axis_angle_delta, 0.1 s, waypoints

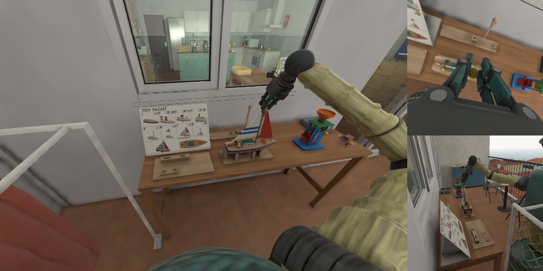R 567 -595 337, 48 -15 -86, -27 -96 2, 20. Camera 128 -39 620, 72 -35 -60, -43 -90 0

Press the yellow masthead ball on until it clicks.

position: 0.1 -0.3 0.0; rotation: 0.99 -0.12 0.00 1.6; gripper: 0.0
